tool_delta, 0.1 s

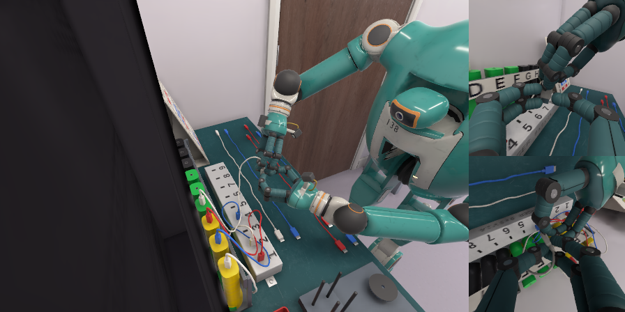R 57 445 478, -32 74 -59, 33 -49 -80, 0, tips 0 -5 145, 12 12 147, -12 1 145. L 62 468 468, -80 -6 59, 60 -2 80, 12, tips 0 15 127, 12 -15 132, -12 -14 132. Base. Camera 633, -3 65 76, 100 4 0

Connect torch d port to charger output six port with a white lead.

R499500500t500514492i500487495m500491495 L500500489500500500513t500506501i500493499m500492499 B500500500
